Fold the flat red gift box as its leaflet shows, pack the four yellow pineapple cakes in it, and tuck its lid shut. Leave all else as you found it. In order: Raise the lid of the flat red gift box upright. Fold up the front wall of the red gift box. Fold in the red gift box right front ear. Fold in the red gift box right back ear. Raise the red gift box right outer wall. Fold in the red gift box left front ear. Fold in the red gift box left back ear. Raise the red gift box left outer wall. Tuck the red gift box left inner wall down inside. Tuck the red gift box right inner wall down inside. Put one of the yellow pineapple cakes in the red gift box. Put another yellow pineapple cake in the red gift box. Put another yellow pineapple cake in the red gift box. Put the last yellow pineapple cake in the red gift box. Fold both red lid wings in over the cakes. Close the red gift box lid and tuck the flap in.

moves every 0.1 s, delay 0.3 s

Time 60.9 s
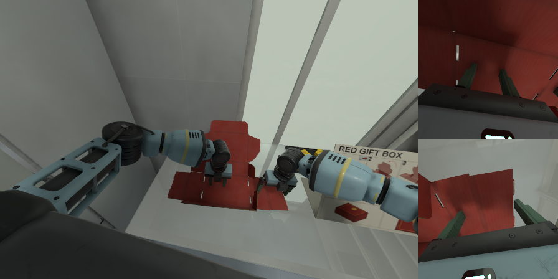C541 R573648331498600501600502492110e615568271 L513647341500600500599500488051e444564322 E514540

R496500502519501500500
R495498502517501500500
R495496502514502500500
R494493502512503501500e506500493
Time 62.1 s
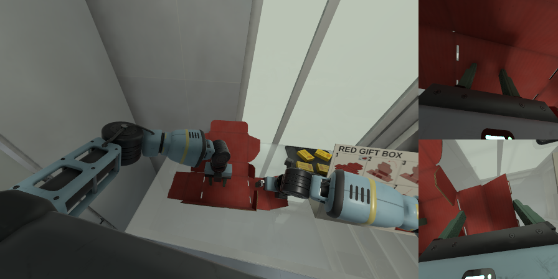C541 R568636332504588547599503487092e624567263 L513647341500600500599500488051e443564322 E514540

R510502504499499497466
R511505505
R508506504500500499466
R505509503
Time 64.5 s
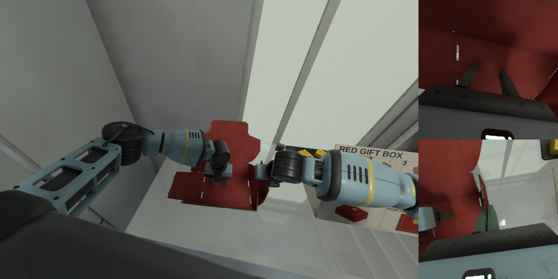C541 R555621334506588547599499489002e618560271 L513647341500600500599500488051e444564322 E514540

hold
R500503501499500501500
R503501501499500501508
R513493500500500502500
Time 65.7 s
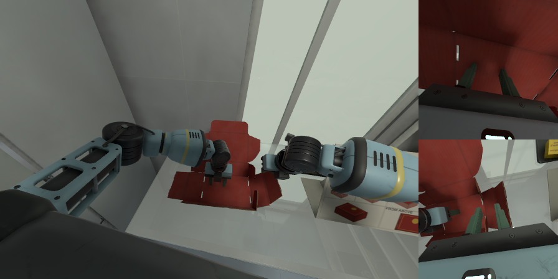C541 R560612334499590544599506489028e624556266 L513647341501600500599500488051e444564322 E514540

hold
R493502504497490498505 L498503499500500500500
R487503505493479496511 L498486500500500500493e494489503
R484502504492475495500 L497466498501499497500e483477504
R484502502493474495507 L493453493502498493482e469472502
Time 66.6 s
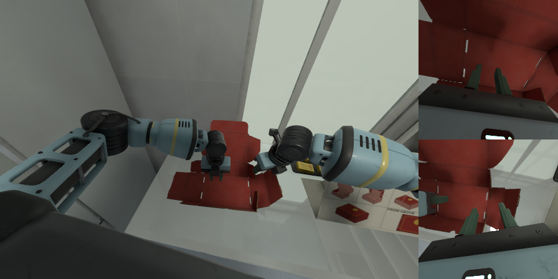C541 R552612335491595530594499533046e617553272 L509630337511599505599489490026e430554322 E514540

R481510500495474497500e482500513 L472500455503499487500
R481511499496473497511 L473503454501499490495
R482512499496473497500 L471506456501499493500e460509475
R482515498496473498510 L467510460503499497500e464510474
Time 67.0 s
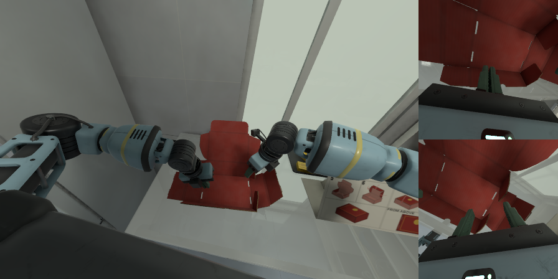C541 R545616336488598518575497566065e611553277 L497625321535593514593466490003e403555314 E514540

R482517498497473498500 L469522473506498502500e478515480
R482519497497473498504 L475537490508497508500e496522492
R484528498498476499500 L485539506508497508500e506522500
R486540499499480500500 L494530517507498504500e507516501
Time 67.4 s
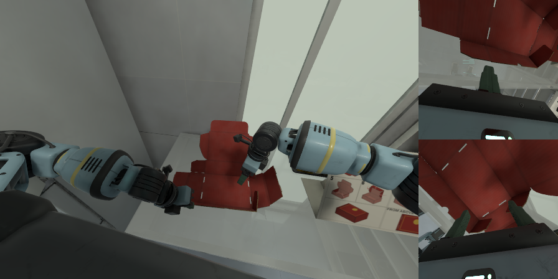C541 R537621335486599508543499590086e603556282 L484630305540590520592462490000e388561304 E514540

R491543500500486500500 L499517514505499501500e504508501
R495541500501493500500 L500507506e502503500
R498533499501498500500
R499525499
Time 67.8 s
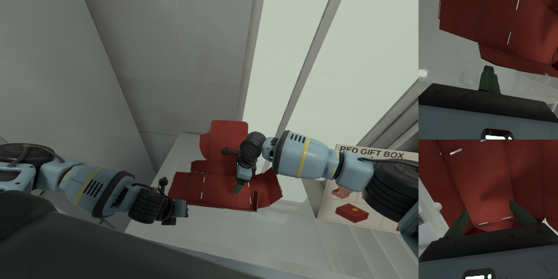C541 R531636334486599501513501599090e594564284 L480642309532590531595469489000e390567303 E514540

R499521500500500500500
R500519500
R500516500
R501517500
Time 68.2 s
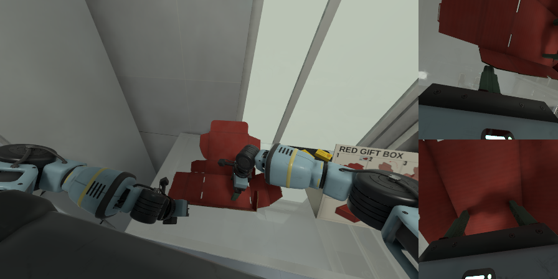C541 R530647335486599502511500599090e591570284 L480643309532589531595469489000e390568303 E514540

hold
hold
hold
hold
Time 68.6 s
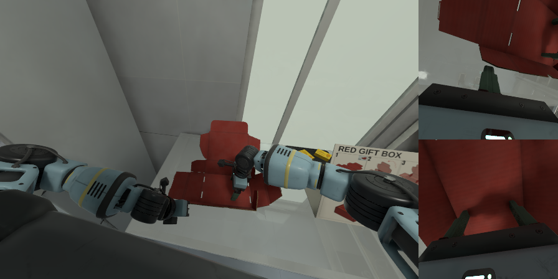C541 R530648336486599502511500599090e591570285 L480643310532590531595470489000e391568304 E514540

hold
L500499503
L500499505
L501499505
hold
L500500503
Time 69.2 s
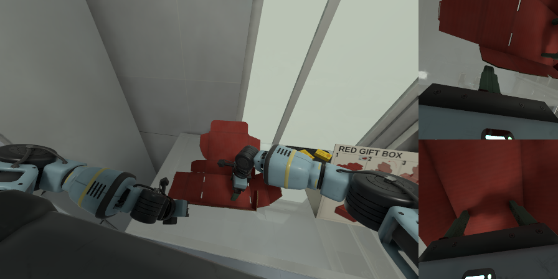C541 R530647335487599502511500599090e591570285 L480643310532589531595470489000e390568304 E514540

hold
hold
L501497510
L502493523500499501500
L505490531500499499500
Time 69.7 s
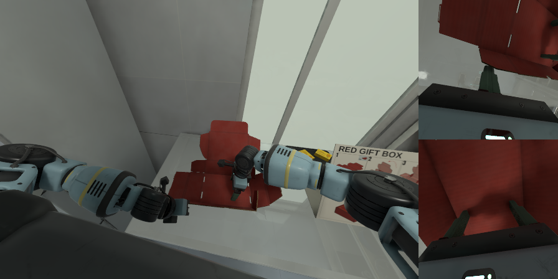C541 R530647335487599502511500599090e591570285 L480643310532589531595470489000e390567304 E514540

L510489533499500496500
L517491530499500492500e504492505
L524493525499500487500
L529496515499500484500
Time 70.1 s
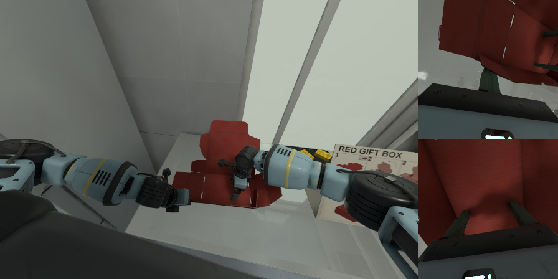C541 R530647336487599502511500599090e591570285 L482639321534589531594467490000e391564306 E514540

L532499505498500483500
L532503496498500487500
L530508488
L523511485500500498500e517518505
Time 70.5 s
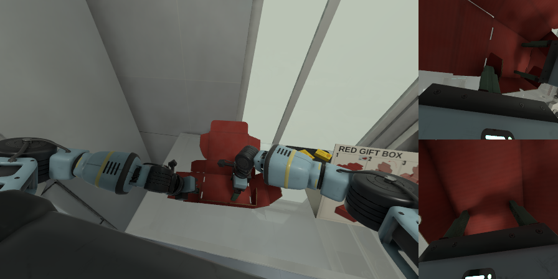C541 R530647335487599502511500599090e591570285 L494637327553580529585447491000e393566307 E514540

L514511485
L503504495
L493495511
L484491520
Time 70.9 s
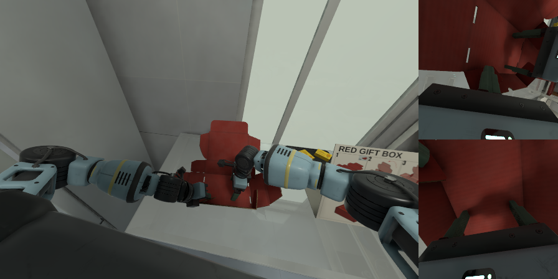C541 R530647335487599502511500599090e591570285 L504640321557577528581443491000e399574308 E514540

L477492519500500501500
L472496513500500507500
L470500507501500514500e493480501
L469501504502500517500e497481503
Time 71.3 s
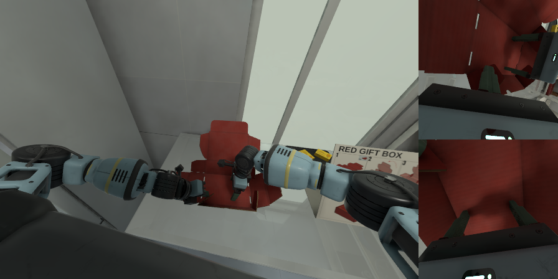C541 R530647335487599502511500599090e591570285 L498637326557577529582443491000e394569306 E514540

L469503504502500518500
L472503517503499518500
L475502537505499517500
L480503551506499515500
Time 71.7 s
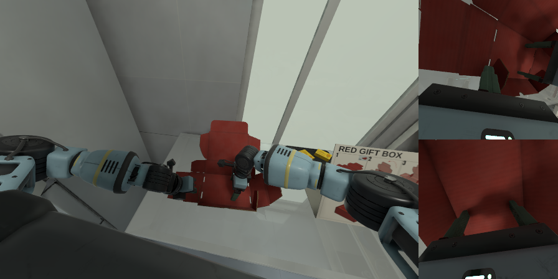C541 R530647335487599502511500599090e591570285 L484637328538587531593463490000e392561307 E514540

L483506556505499512500e516492511
L489510556504499509500e519495512
L496513555503500505500e522500512
L502514548e521505511
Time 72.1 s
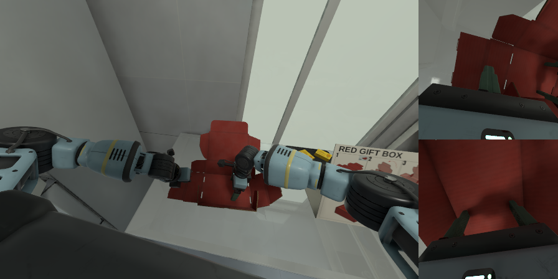C541 R530647335487599502511500599090e591570285 L475638346517591539598486489000e396558311 E514540

L506512540e519506509
L506509526500500499500e513505506
L503504512
hold
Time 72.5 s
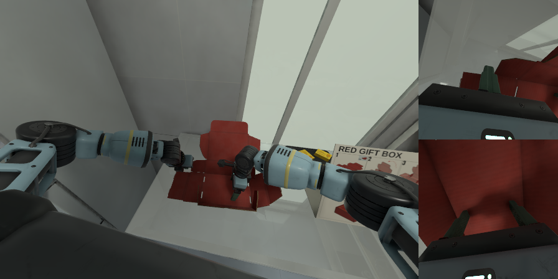C541 R530647335487599502511500599090e591570285 L475643367513590541599490489000e406559315 E514540

hold
hold
hold
hold
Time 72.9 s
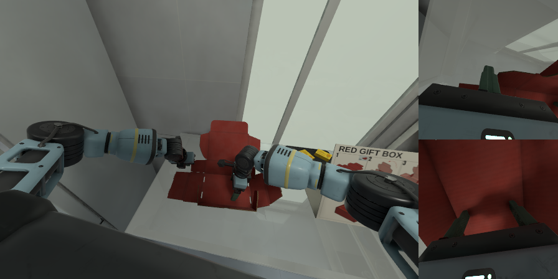C541 R530647335487599502511500599090e591570285 L476644369514590541599490489000e407559316 E514540

hold
L500503501
L500504501
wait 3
L504502502499500498500
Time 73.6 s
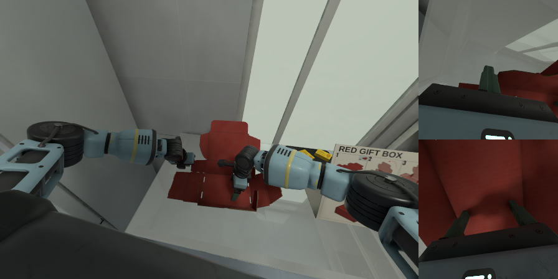C541 R530647335487599502511500599090e591570285 L476644369514590541599490489000e407560316 E514540

L507503502499500496500
L508503501500500495500
L507503501500500496500
L505500500499500497500
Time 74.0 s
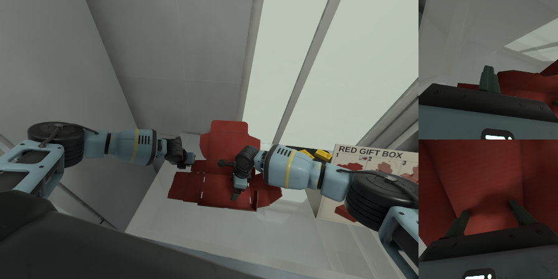C541 R530647335487599502511500599090e591570285 L477645369517590541598487489000e407560316 E514540

L504497497499500498500
L505494494500500498500
L507491492499500497500
L510490488499501495500
